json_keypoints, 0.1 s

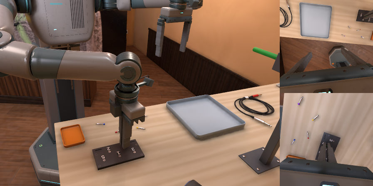R 698 -53 34, 0 0 -100, 100 -6 0, 5. L 538 271 246, 0 0 -100, 0 -100 0, 128. Camera 1105 -337 499, -68 55 -49, 60 80 7
{"right": {"points": [697.5, -53.3, 153.8, 685.1, -52.5, 33.8, 710.3, -54.0, 33.8]}, "left": {"points": [537.9, 271.7, 365.7, 537.9, 197.5, 245.8, 537.4, 345.5, 245.5]}}

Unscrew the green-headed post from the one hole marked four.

{"right": {"points": [697.6, -53.4, 153.9, 688.1, -52.6, 33.9, 708.1, -53.9, 34.0]}, "left": {"points": [537.9, 271.5, 365.6, 538.0, 197.4, 245.7, 537.5, 345.4, 245.5]}}
